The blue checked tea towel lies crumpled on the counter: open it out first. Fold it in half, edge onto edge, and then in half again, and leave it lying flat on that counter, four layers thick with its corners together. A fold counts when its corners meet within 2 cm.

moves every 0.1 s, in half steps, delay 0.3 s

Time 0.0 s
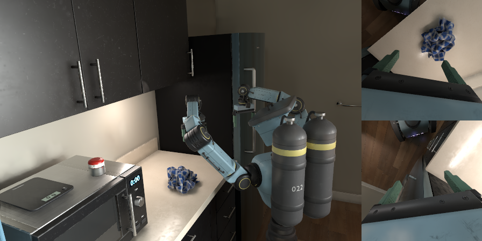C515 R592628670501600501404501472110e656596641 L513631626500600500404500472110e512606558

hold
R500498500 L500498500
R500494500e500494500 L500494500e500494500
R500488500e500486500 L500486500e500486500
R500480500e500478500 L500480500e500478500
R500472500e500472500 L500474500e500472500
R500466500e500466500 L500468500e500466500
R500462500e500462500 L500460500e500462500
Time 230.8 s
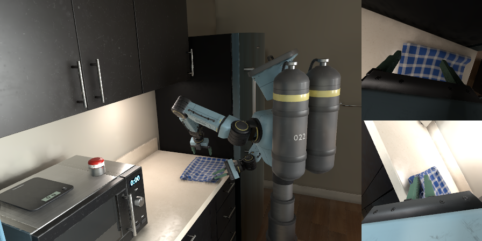C515 R535685618405529493471415543013e636638670 L528678691518588544593500462100e498581614

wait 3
R504498499487498497500 L493496487498498500500
R509500496474496493500 L484490473496498503489
R513500495470496492500 L477486458495498503500
R517500492470498492500 L470486447493500504486
R518498490471498490500 L467486440490500502500
R522498489471498490500 L466488434490498502490
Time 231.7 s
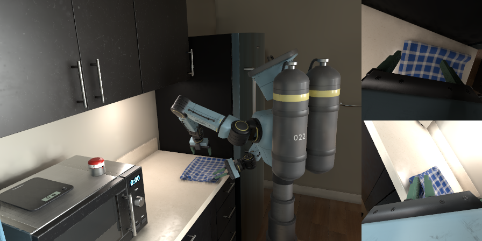C515 R536685618405531489468420551013e638639671 L526677689517589543593500463094e498580612

R525496491471500490500 L467492431491498504500
R527494492473502489500 L469494431489498504491
R525484495478500492500 L469496431489498504500
R522474499485500495500 L469500429489498504490
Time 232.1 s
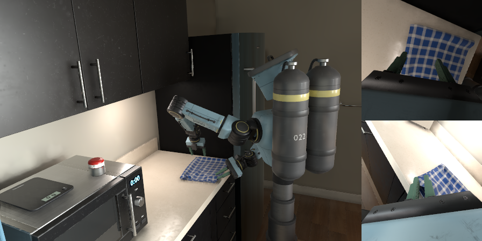C515 R540685616408534480462436566013e643639674 L519674676515591538593500464069e493578600

R522462508492502500500 L471502429489500504500
R521448514497504505500 L473502428487500505490
R519438523500504508500 L475502428487500505500
R518434527502504510500 L475504430487500505491
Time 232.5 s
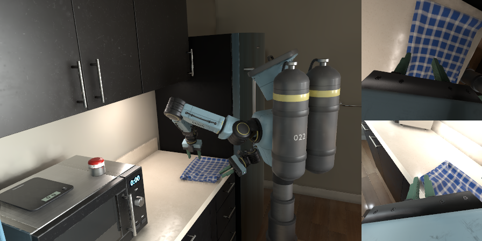C515 R546681615410536475459450576013e647637677 L512673661512594531594500465050e489577586

R517436531504504511500 L476504436489500504500
R515440532505506513500 L480504443488500502500
R509452525504504511500e529492510 L484502454490500502500
R506468517502502508500 L489502466495500503500
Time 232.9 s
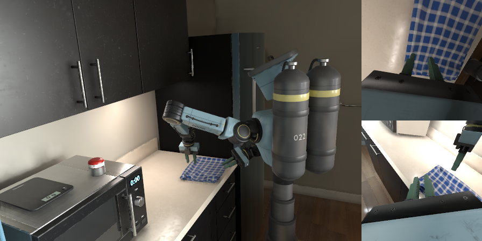C515 R550669620408531477464449578013e653631681 L507674645509597523594500465031e488578573

R502486510501502504500 L494502481
hold
R500500500
hold
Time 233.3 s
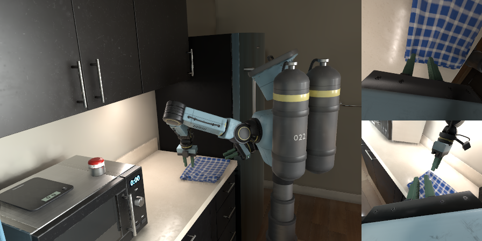C515 R552659625405525481469444577013e659628684 L504674636507598517594499465031e489577566

R500498500500500500514 L498498498500500500509
R501492504 L489488488
R504486507500500502523 L480474474504500497516
R506480511503502504500 L471460459505500497500
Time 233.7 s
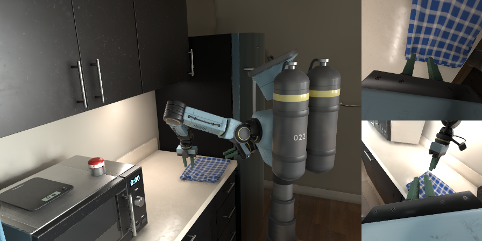C515 R553658625405524481471444577013e659628684 L503674634506598517594500465031e489576566

R507474513503502505514 L463452451508500498510
R507468515503502505500 L458448447508500498500
R508466517503504505514 L458448446507498496510
R508468517503504505500 L457448444507496496500
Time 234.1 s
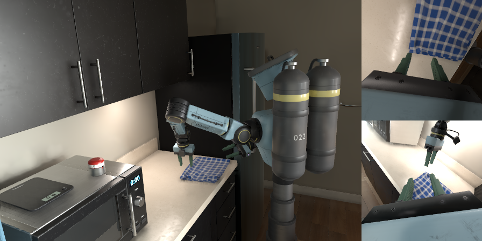C515 R554654627404523482472442577048e661626685 L498668628508598520594500465057e492572558

R508472517501502506511 L459448441507494496509
R508474517501502506500 L462452445507494496500
R505478515 L465456452507494496500
R502482512503502504500 L471466461505494497500
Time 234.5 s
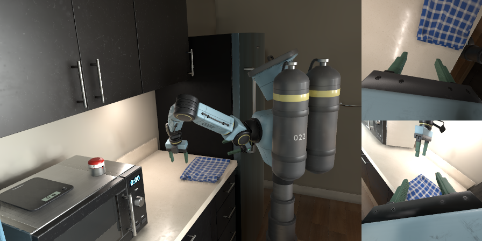C515 R555647631403519485476440576075e664622686 L489657616509596526594500467078e501566542

R502488508 L480476472504496497500
R503494505 L489486486
hold
L500500500500500500500
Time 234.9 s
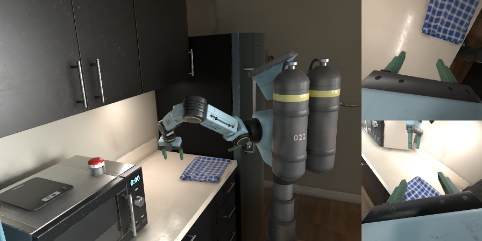C515 R556643634402516487479438576079e667620687 L482648606511594532596499471080e509566530

hold
R500500498
hold
hold
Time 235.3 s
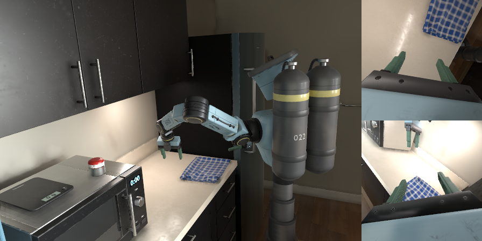C515 R557642634402516487479438576079e668619687 L481647605511594532596499471080e511566528

hold
hold
hold
hold
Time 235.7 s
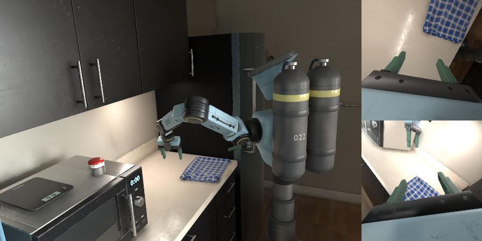C515 R557642634402516487479438576079e668619687 L482647605511594532596499471080e511566528

hold
hold
hold
hold
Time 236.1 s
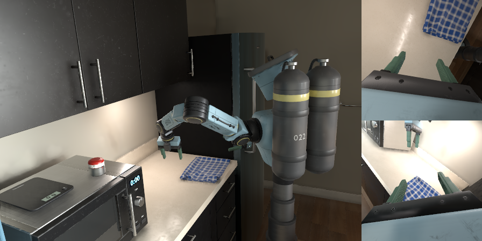C515 R557642634402516487479438576079e668619687 L482647605511594532596499471080e511566528

done
